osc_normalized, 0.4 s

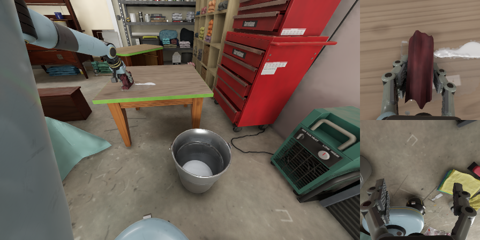R 622 -241 506, -4 0 -100, 0 -100 0, 104. L 437 840 497, 39 39 -84, 70 -72 -1, 35. Head 46 39. Camera 154 62 785, 54 56 -63, 72 -69 0

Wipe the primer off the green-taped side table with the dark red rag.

[0.000, 0.000, 0.000, 0.000, 0.000, 0.000, -1.00, 0.147, 0.123, -0.003, -0.008, -0.001, -0.006, 0.48, 0.000, 0.000]
